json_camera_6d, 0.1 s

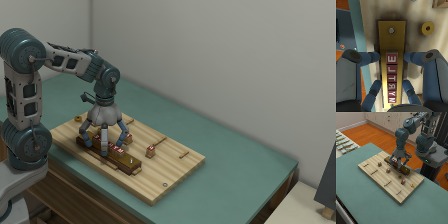R -216 102 1458, -9 84 53, 99 1 15, 79, tips 0 -49 158, 49 0 158, 0 49 158, -49 0 158. Camera 956, 10 -84 -53
{"arm": {"position": [-0.216, 0.102, 1.458], "rotation": [-0.123, -0.538, 0.834, 0.988, 0.011, 0.153], "gripper": 0.079, "thumb": [0.000, -0.049, 0.158], "index": [0.049, 0.000, 0.158], "middle": [0.000, 0.049, 0.158], "ring": [-0.049, 0.000, 0.158]}}

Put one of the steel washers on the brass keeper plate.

{"arm": {"position": [-0.216, 0.095, 1.452], "rotation": [-0.123, -0.538, 0.834, 0.988, 0.011, 0.153], "gripper": 0.090, "thumb": [0.000, -0.053, 0.158], "index": [0.054, 0.000, 0.157], "middle": [0.000, 0.055, 0.158], "ring": [-0.054, 0.000, 0.158]}}
